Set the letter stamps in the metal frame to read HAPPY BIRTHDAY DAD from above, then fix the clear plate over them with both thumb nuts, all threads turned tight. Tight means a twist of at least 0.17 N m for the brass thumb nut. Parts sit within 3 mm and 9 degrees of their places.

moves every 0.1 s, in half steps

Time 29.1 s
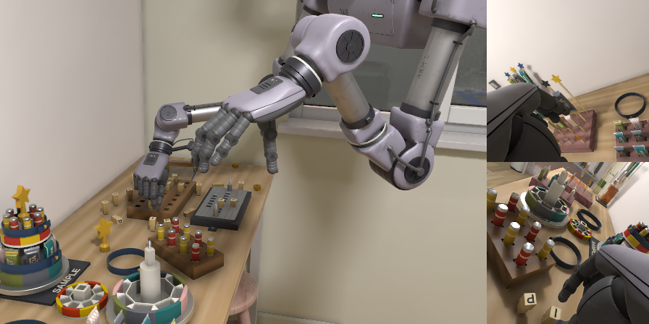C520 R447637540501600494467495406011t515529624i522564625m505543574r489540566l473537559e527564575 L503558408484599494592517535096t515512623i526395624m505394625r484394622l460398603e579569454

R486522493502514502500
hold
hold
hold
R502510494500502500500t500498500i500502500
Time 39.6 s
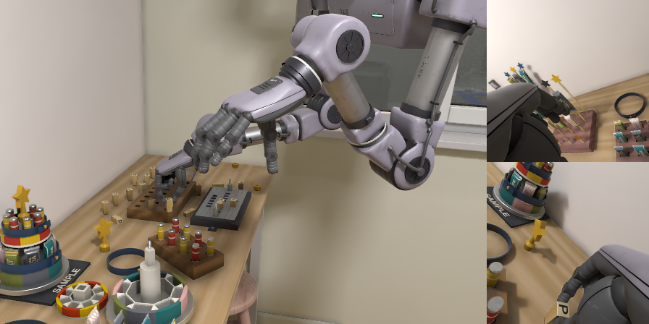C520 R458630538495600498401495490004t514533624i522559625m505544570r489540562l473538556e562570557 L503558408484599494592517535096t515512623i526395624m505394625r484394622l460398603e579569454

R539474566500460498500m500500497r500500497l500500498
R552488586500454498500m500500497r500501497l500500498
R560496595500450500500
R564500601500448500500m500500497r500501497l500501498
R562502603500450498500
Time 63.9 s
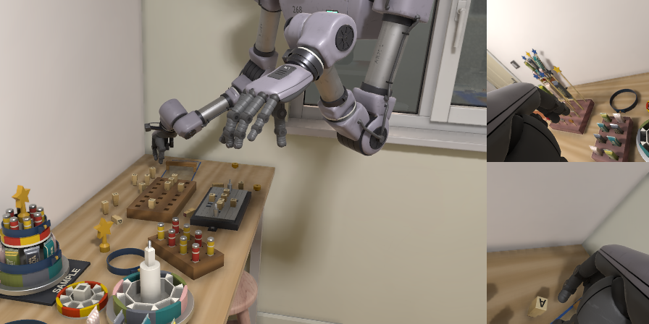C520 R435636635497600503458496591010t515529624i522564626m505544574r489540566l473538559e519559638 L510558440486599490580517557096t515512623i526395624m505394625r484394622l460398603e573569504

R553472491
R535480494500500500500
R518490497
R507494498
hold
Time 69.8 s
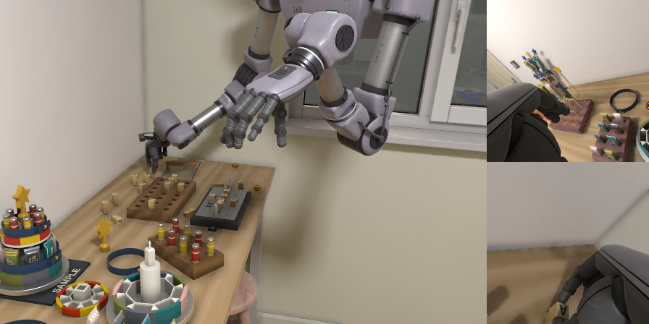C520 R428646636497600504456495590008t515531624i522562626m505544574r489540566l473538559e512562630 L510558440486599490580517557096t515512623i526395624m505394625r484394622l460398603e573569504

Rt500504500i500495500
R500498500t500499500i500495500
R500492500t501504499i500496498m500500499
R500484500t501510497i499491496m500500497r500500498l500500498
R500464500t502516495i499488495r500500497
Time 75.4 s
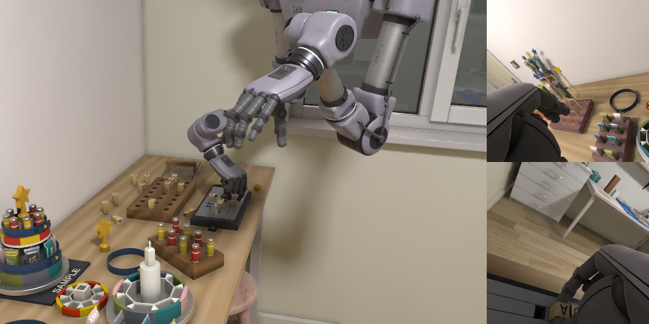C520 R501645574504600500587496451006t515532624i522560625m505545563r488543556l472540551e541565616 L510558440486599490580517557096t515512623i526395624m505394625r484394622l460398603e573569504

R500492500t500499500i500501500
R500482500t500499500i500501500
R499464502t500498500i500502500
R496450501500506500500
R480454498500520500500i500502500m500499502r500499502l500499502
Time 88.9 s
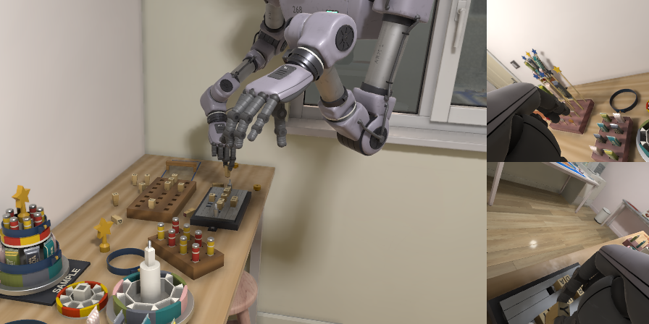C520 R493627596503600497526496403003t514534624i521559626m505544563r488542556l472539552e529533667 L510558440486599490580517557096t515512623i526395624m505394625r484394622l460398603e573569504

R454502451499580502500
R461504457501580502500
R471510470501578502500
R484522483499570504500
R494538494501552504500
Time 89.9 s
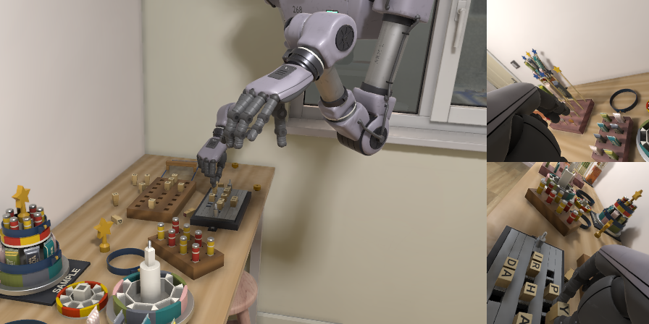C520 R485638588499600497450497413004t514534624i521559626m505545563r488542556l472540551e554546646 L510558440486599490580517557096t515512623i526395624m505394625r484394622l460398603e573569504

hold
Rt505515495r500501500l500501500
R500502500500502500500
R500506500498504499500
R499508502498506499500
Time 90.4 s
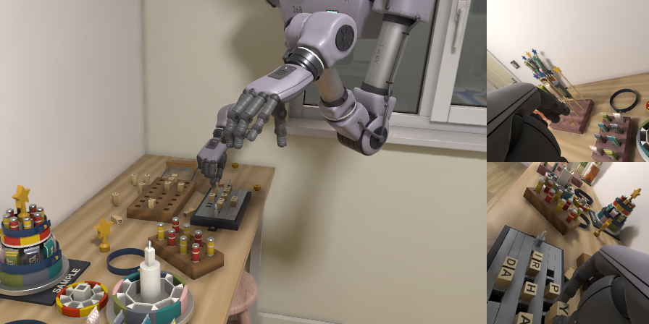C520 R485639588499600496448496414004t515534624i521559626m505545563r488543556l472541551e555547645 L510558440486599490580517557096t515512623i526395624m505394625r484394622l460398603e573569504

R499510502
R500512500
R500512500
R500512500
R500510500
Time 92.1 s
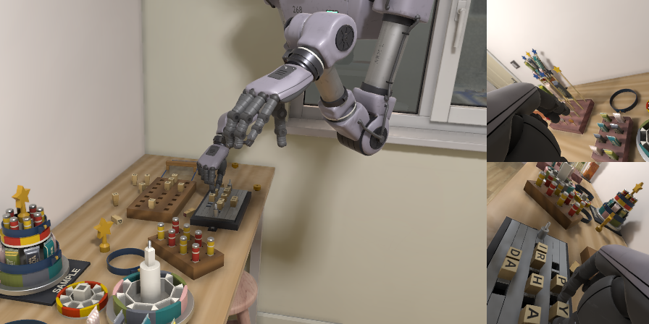C520 R485644588499600496447496415007t515532625i522561626m505545563r488543556l472541551e554549643 L510558440486599490580517557096t515512623i526395624m505394625r484394622l460398603e573569504

R499464502500502500500t500497500i500503500
R496450499t500497500i500503500
R482452497500508500500m500499502r500499502l500499502
R460464494500516500500m500499506r500499505l501498505
R430482489500522500500r500499505l501498506
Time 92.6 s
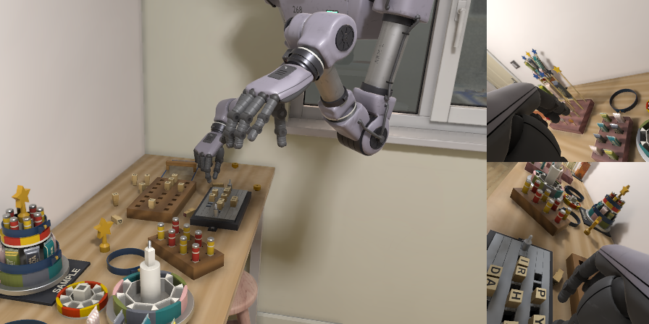C520 R481633588499600496442497419011t515529625i522564626m505544565r488542558l472540553e554546647 L510558440486599490580517557096t515512623i526395624m505394625r484394622l460398603e573569504

R403492483500528500500m500500506r500499505l500498505
R389498481499530502500m500500506r500499505l500499504
R384500481499532502500m500500505r500499504
R386500482500532500500r500499503
R384500481501532502500
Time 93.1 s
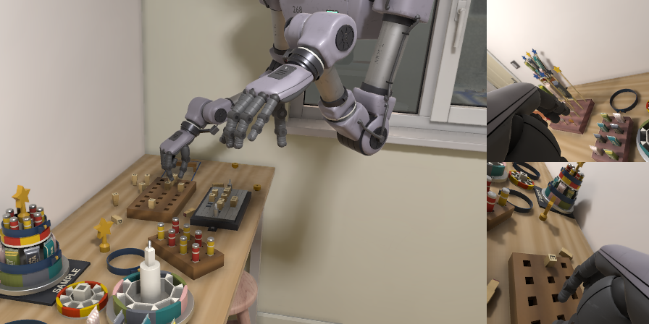C520 R452632583499600495422496438011t515528625i522564626m505544573r489541565l473538559e537557638 L510558440486599490580517557096t515512623i526395624m505394625r484394622l460398603e573569504

R381500480501532502500m500500501
R382502481501534502500
R386506484501532502500
R390514483499532502500
R410526485502528501500
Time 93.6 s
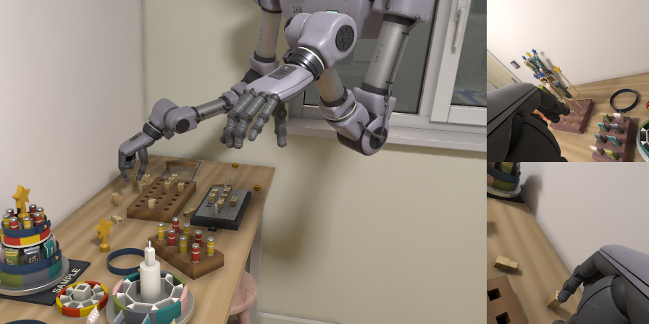C520 R420634578496600496407495465011t515528625i522564626m505544574r489540566l473538559e516566622 L510558440486599490580517557096t515512623i526395624m505394625r484394622l460398603e573569504

R436536489502520501500
R467534492502512501500
R489522496501506502500
hold
R500504500
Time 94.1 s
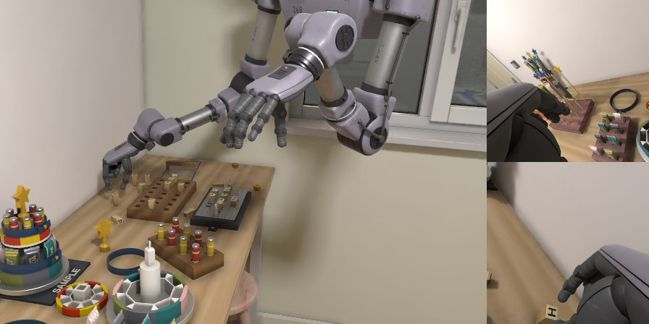C520 R411640577495600497403495475011t515528625i522564626m505544574r489540566l473538559e508567612 L511558440486599490580517557096t515512623i526395624m505394625r484394622l460398603e573569504

R500500500500500500500
R502500501
R500502500
R497510497t500498500i500502500
R494516494
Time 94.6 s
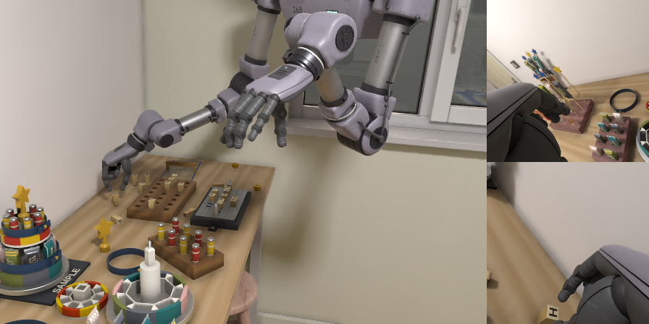C520 R410641576495600497403495475012t515528625i522565626m505544574r489540566l473538559e508567612 L510558440486599490580517557096t515512623i526395624m505394625r484394622l460398603e573569504

R495520494
R499520498
R498516499
R500510500
R500504500
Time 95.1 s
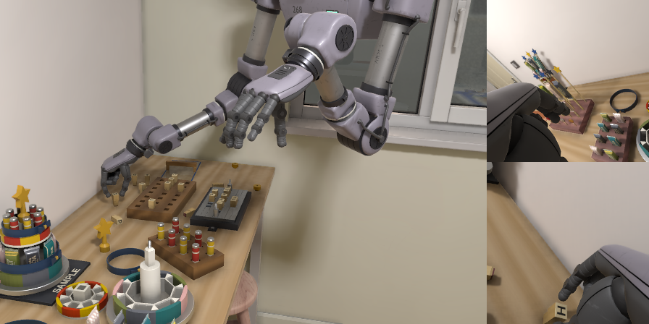C520 R410646576495600497403495475014t515527625i522566626m505544574r489540566l473538559e506567609 L510558440486599490580517557096t515512623i526395624m505394625r484394622l460398603e573569504

hold
hold
R500502500t500505500i500495500
Rt500506500i499493500
R500502500t500506500
R500502500t500506500i499493500
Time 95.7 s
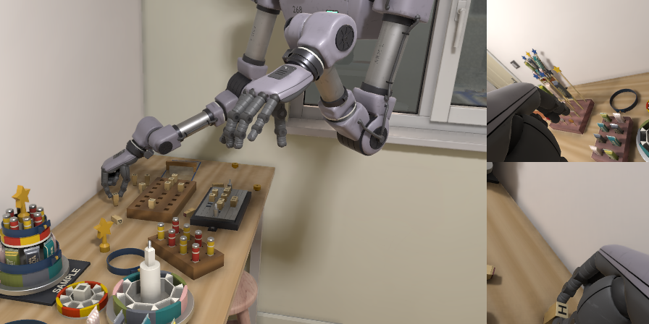C520 R410646576495600497403495475006t515531625i522561626m505544574r489540566l473538559e506567608 L510558440486599490580517557096t515512623i526395624m505394625r484394622l460398603e573569504

Rt500501499i500497499
R500498500t501506498i500492497m500500499
R500494500t501512496i499488495m500500497r500500497l500500497
R500484500t502516495i499486494
R500462500m500500497r500500497
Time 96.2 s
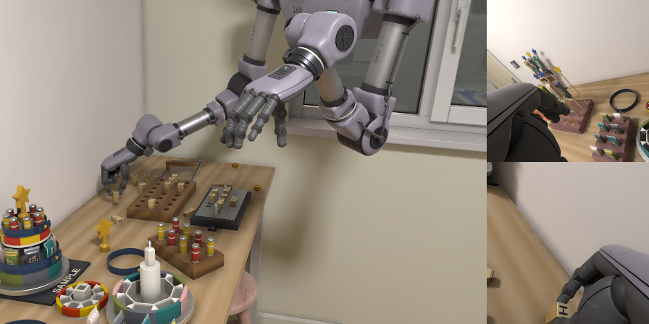C520 R410643576495600497403495475004t514533624i521558625m505544572r489540563l473538557e506567609 L510558440486599490580517557096t515512623i526395624m505394625r484394622l460398603e573569504

R501444502i499486495m500500497r500500497l500500498
R506434500501496498500m500500497l500500498
R518436497499490498500m500500497r500500497l500500498
R544450495498484499500
R573472493500478500500m500500497r500501497l500501498
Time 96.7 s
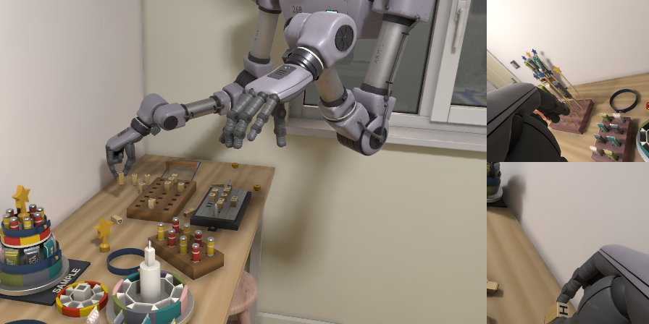C520 R417628575496600497406495467003t513533624i521558626m505544568r489540559l473538554e512566618 L510558440486599490580517557096t515512623i526395624m505394625r484394622l460398603e573569503

R597490490501474498500
R606498489501472498500
R610502490500472500500t504514496m500500497r500501498l500501498
R612502488498472499500
R610502490499472498500
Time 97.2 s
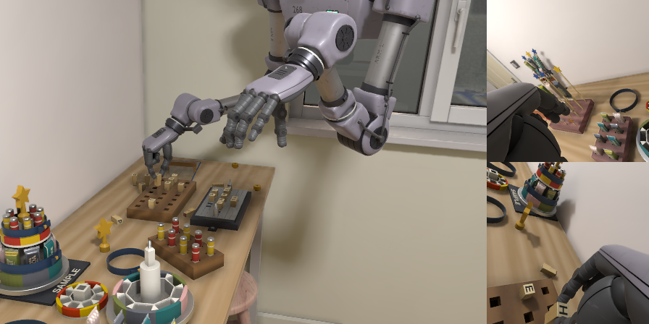C520 R446627572497600497418495443004t514533624i521558626m505544563r488542556l472539551e534564626 L510558440486599490580517557096t515512623i526395624m505394625r484394622l460398603e573569504

R612502488501470498500m500501499r500501499l500501499
R610502488500472500500
R610502488498472499500
R604502490499470498500
R588502491501470498500
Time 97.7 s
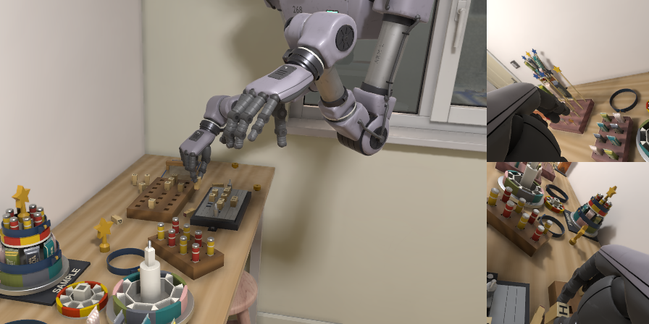C520 R475627569498600496436496423004t514533624i521558626m505545563r488543555l472540551e557557625 L511558440486599490580517557096t515512623i526395624m505394625r484394622l460398603e573569504

R558510495501474498500
R535522496499476498500
R513538500499482498500
R502548501500488500500
R500540500
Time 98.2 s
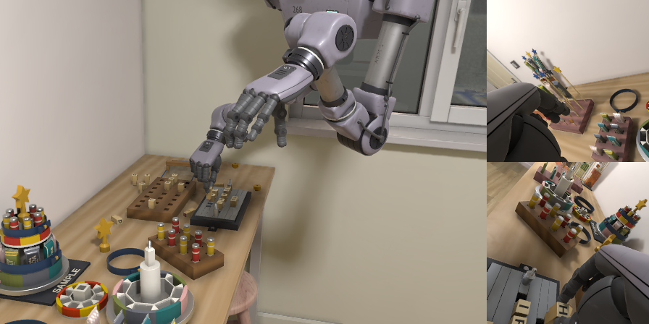C520 R481636569499600496450496414004t514533624i521558626m505545563r488543555l472540551e559556626 L510558440486599490580517557096t515512623i526395624m505394625r484394622l460398603e573569504

R500524500
R500510500
R500504500
Rt505515495i499485494
hold
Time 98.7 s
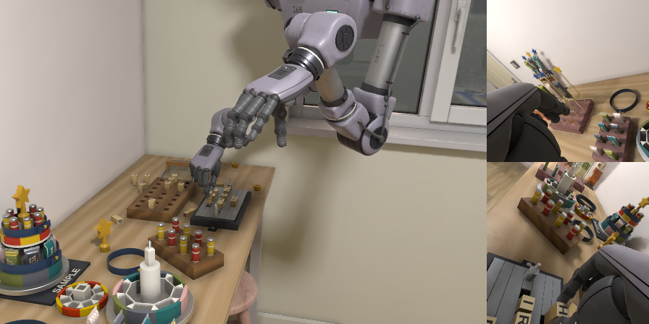C520 R482638569499600496450496414004t515533624i521558626m505545563r488543555l472540551e558557625 L510558440486599490580517557096t515512623i526395624m505394625r484394622l460398603e573569504

hold
R500504500501500498500
R500508500
R500510500t503514496
R500510500
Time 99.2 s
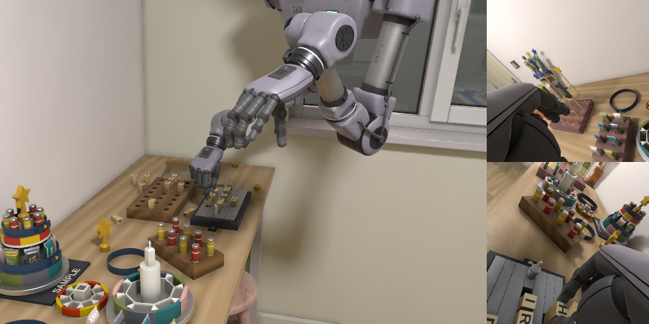C520 R482640569500600497450497414004t515533624i521558626m505545563r488543555l472540551e557557625 L510558440486599490580517557096t515512623i526395624m505394625r484394622l460398603e573569504

R500512500
R500512500
R500510500
R500512500
R500512500
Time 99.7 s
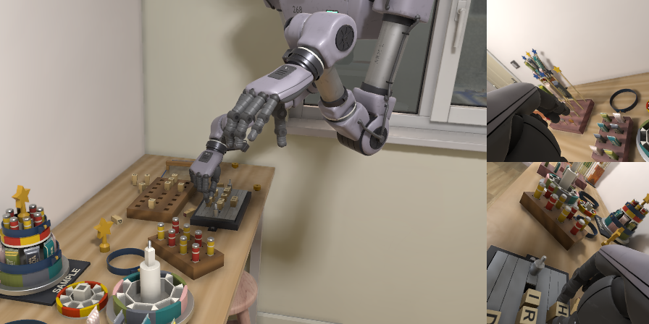C520 R481643569500600496450497414004t515533624i521558626m505545563r488543555l472540551e556558624 L510558440486599490580517557096t515512623i526395624m505394625r484394622l460398603e573569504

R500510500
hold
R500502500
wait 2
R500502500t502511497i499489496
Rt501504499i500496499
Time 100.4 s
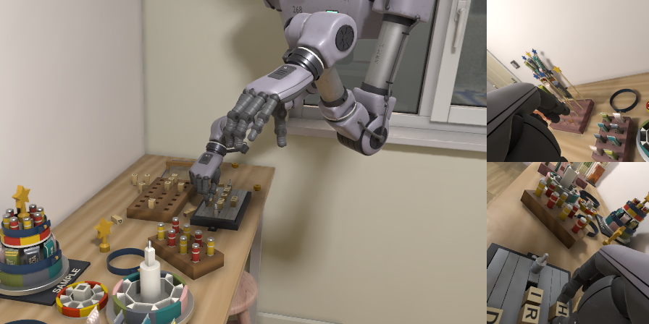C520 R482644569500600497450497414004t515533624i521558626m505545563r488543555l472540551e556558624 L510558440486599490580517557096t515512623i526395624m505394625r484394622l460398603e573569504

Rt500499500i500501500
R500498500
R500492500t500499500i500501500
R500482500
R500464500t500497500i500503500
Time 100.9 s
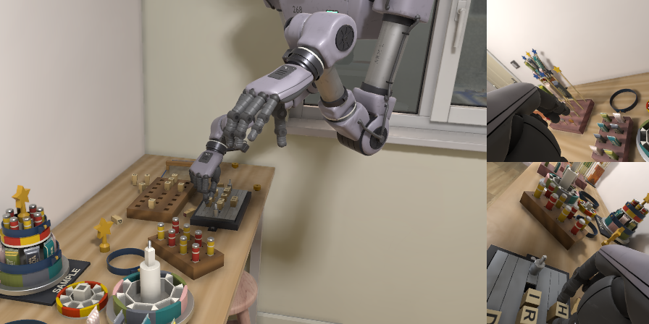C520 R481642568500600496450497414008t515531625i522561626m505545563r488543555l472540551e556558624 L510558440486599490580517557096t515512623i526395624m505394625r484394622l460398603e573569504

R497450503500502500500t500496500i500504500
R484454512500506500500t500497500m500500501r500500501
R464466520500510500500t501500500m500499505r500498505l500499504
R435482534500514500500t500501500m500500506r500497506l501497505
R412494548498518499500m500500506r500498508l501498506
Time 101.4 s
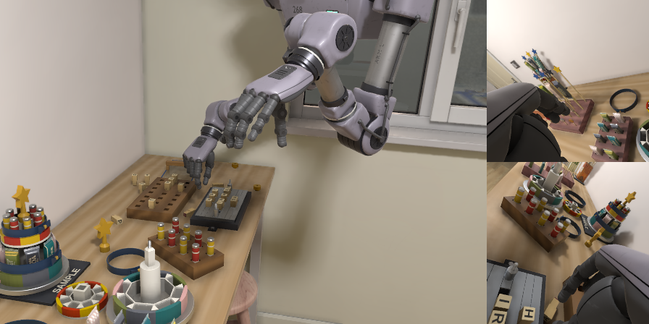C520 R474632573500600496444497417012t515528625i522564626m505544567r488541559l473539554e552556632 L511558440486599490580517557096t515512623i526395624m505394625r484394622l460398603e573569504

R399498557498520499500m500500506l500499505
R394500560499520502500m500499505r500500504
R395500558501520502500m500499504r500500502l500500502
R395502558501522502500l500500501
R396506558499522502500m500500501r500500501
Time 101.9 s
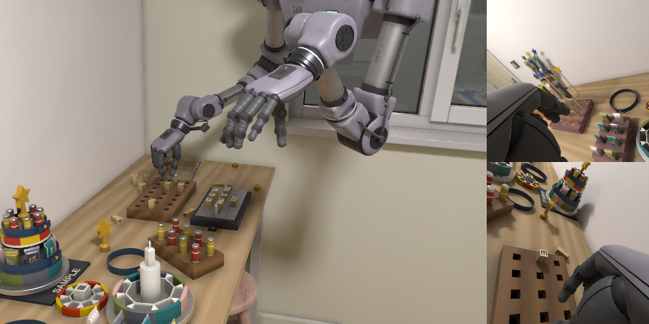C520 R445632589499600496429496430011t515528625i522564626m505543574r489540565l473538559e527554646 L510558440486599490580517557096t515512623i526395624m505394625r484394622l460398603e573569504

R401514556499520502500
R419526546501518502500
R439536534502516501500
R469534518500510500500
R488522507
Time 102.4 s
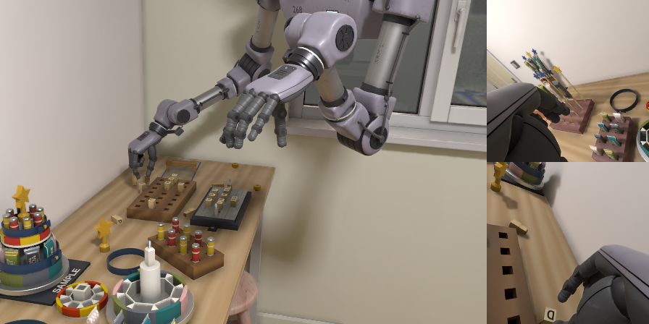C520 R426639600498600495419495441011t515528625i522564626m505543574r489540566l473538559e513555644 L510558440486599490580517557096t515512623i526395624m505394625r484394622l460398603e573569504

hold
R502504499
hold
hold
R499508498502492501500
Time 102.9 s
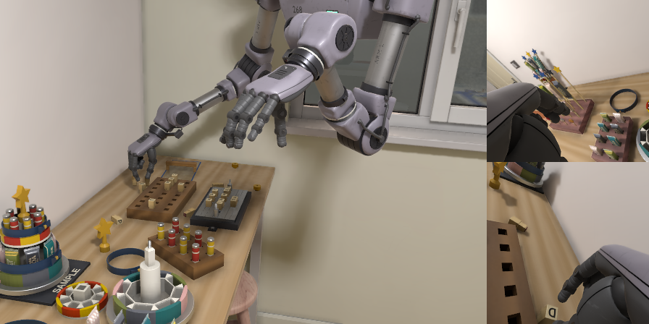C520 R426640600497600496419495442011t515528625i522564626m505543574r489540566l473538559e513556643 L510558440486599490580517557096t515512623i526395624m505394625r484394622l460398603e573569504

R498516493502486501500t500499500i500502500
R498520493500488500500
R499520496
R501516498500498500500t500499500
R500508500
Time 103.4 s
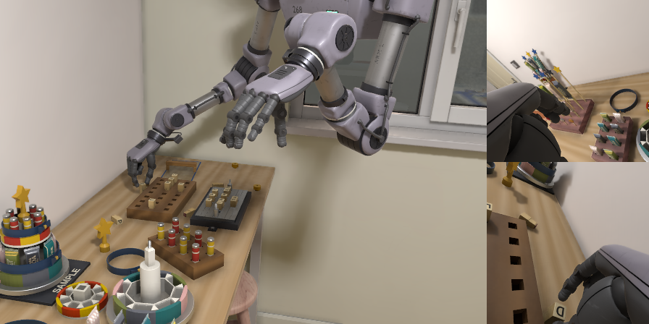C520 R425645599497600496424495435013t515527625i522566626m505543574r489540566l473538559e511557639 L510558440486599490580517557096t515512623i526395624m505394625r484394622l460398603e573569504

R499504502
hold
hold
hold
R500502500t500503500i500496500
Rt500506500i499493500
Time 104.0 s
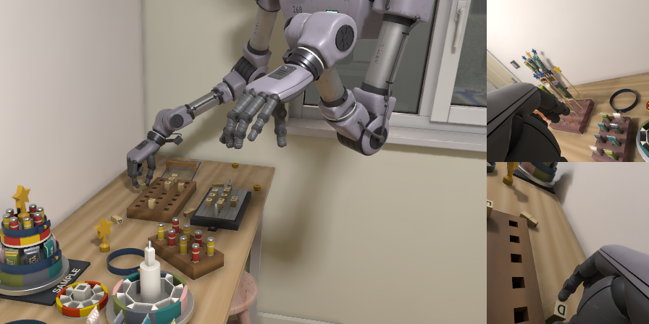C520 R425646599497600496424495435011t515528625i522565626m505543574r489540566l473538559e511558639 L510558440486599490580517557096t515512623i526395624m505394625r484394622l460398603e573569504

R500504500i499493500
Rt500505500i499492499
Ri500496499
R500498500t501505498i500493497m500500499r500500499
R500492500t502511496i499489495m500500497r500500497l500500498
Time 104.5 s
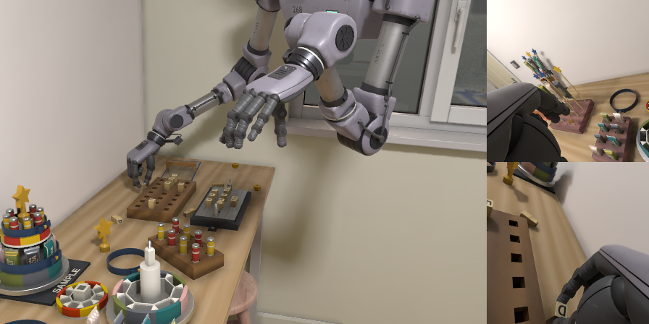C520 R425646599497600496424495435005t514532625i521559626m505543574r489540566l473538559e510558639 L510558440486599490580517557096t515512623i526395624m505394625r484394622l460398603e573569504

R500484500t502516494i499485494
R500464500i499486495m500500497r500500497l500500497
R502442501500498500500t503515496m500500497r500500497
R506432500500490500500t504513496m500500497l500500498
R516434496500478500500m500500497r500500497l500500498
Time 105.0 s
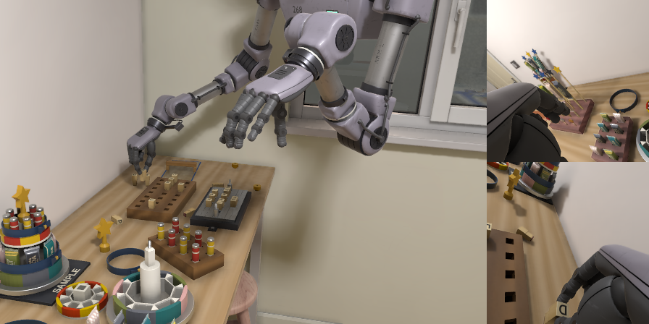C520 R426633599497600496428495431003t513533624i521558626m505543569r489540561l473538556e511552647 L510558440486599490580517557096t515512623i526395624m505394625r484394622l460398603e573569503

R543452488498460499500
R568474483499444498500m500500497r500501497l500501498
R590490479501434498500
R599496476500428500500m500500497r500501498l500501498
R608500475498426499500
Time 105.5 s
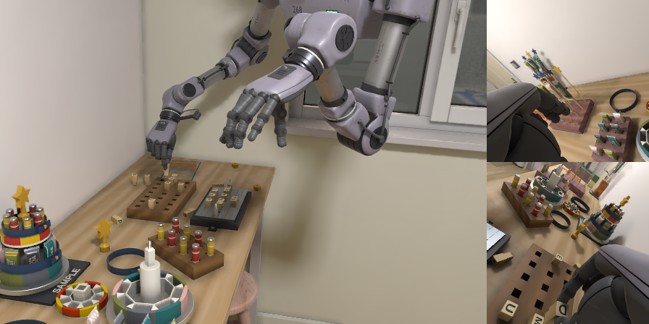C520 R448627594499600496476496403003t514533624i521558626m505543565r488541557l473539553e511541659 L511558440486599490580517557096t515512623i526395624m505394625r484394622l460398603e573569504

R604500475499428498500m500501498r500501498l500501498
R606502474499426498500
R604502473499426498500
R606500474501426498500
R604500475501426498500
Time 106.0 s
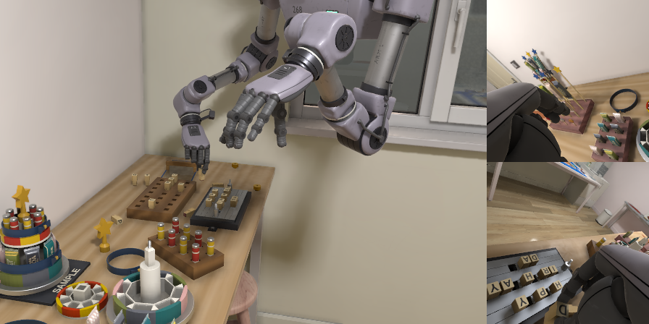C520 R477627587502600497543497410004t514533624i521558626m505544563r488542556l472540551e519546656 L510558440486599490580517557096t515512623i526395624m505394625r484394622l460398603e573569504

R597502475501426498500
R584504478501428498500
R557510484501430498500
R530520490501438498500
R512538493501456498500
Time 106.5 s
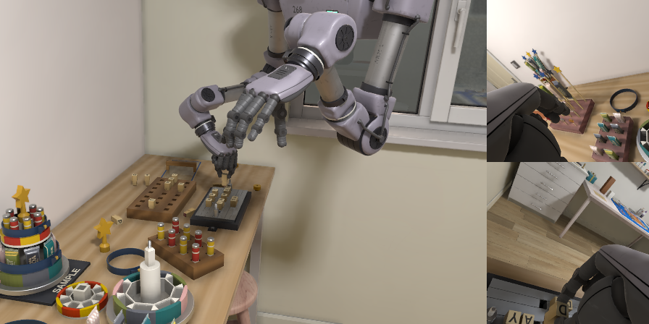C520 R493630583503600499588497452004t514533624i521558626m505544563r488542556l472540551e533560635 L510558440486599490580517557096t515512623i526395624m505394625r484394622l460398603e573569504

R506550495501470498500
R502540499
R500524500502496501500
R500512500
hold
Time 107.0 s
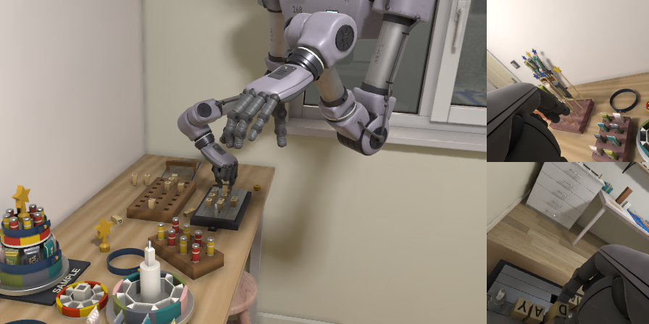C520 R494638583504600500592496460004t514533624i521558626m505544563r488542556l472540551e534564625 L510558440486599490580517557096t515512623i526395624m505394625r484394622l460398603e573569504

hold
Rt505514496i499485494m500501499r500501500
R500500500
R499504502501506498500
R499508502501512496500
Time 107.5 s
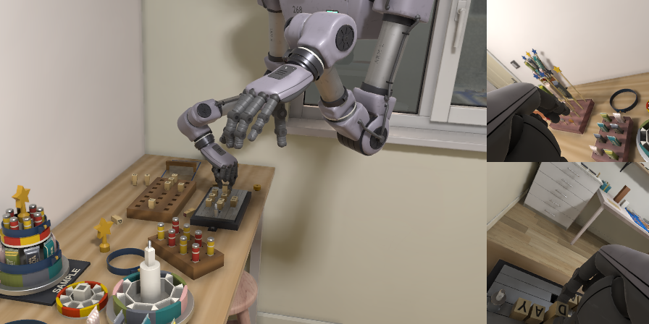C520 R494639583505600500591496458005t515533624i521558626m505545562r488543556l472540551e534564625 L510558440486599490580517557096t515512623i526395624m505394625r484394622l460398603e573569504

R499510502501510498500
R500512500
R500512500500502500500
R500512500
R500510500
